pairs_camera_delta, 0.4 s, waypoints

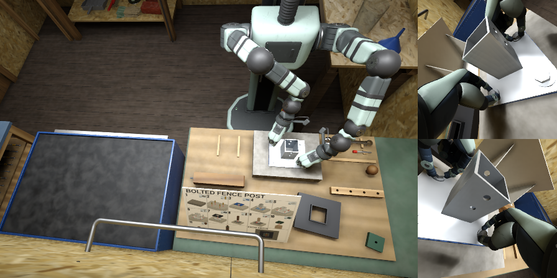R 305 13 1101, 9 39 92, -58 77 -27, 4, tips 9 28 104, 15 52 105, 6 38 53, -9 36 48. L 411 105 1052, 8 38 92, 94 -35 6, 4, tips 19 -28 104, 13 -52 105, 6 -37 53, -8 -36 46. Base. Camera 1136, -9 -38 -92

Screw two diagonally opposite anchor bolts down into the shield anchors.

R: position x=-3 y=-1 z=+2 rotation rx=-1.1 ry=-5.8 rz=-13.1 grip=+1 thumb thumb_x=-1 thumb_y=-1 thumb_z=+0 index index_x=+1 index_y=+1 index_z=+0 middle middle_x=+0 middle_y=+0 middle_z=+0 ring ring_x=+0 ring_y=+0 ring_z=+1 | L: position x=+1 y=+2 z=+1 rotation rx=-1.0 ry=-5.7 rz=-14.4 grip=+1 thumb thumb_x=+0 thumb_y=+1 thumb_z=+0 index index_x=+0 index_y=-1 index_z=+0 ring ring_x=+0 ring_y=+0 ring_z=+0 | base forward=+0 left=+0 turn_left=+0.0
